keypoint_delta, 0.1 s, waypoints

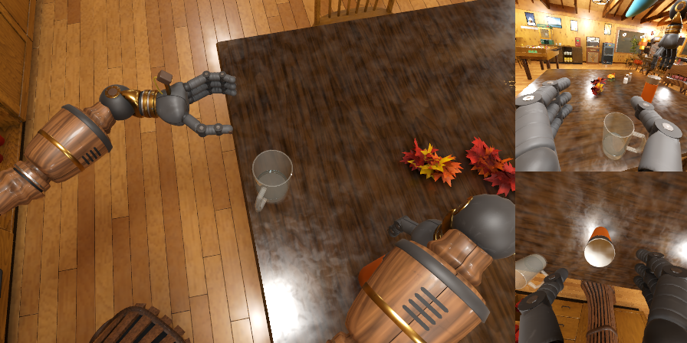R 262 661 115, 0 100 0, 46 0 -89, 102, tips 0 -61 145, 23 59 146, 0 59 146, -23 59 146. L -82 656 442, 100 3 -4, -4 0 -100, 91, tips 0 55 146, 23 -53 147, 0 -53 147, -23 -53 147. Camera 1701, -2 91 40, 100 2 0

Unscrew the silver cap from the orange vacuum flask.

R500510499504500495496500509t500506500i500494500m500494500r500494500 L500500499501500498499500507t500500500i500500500m500500500r500500500
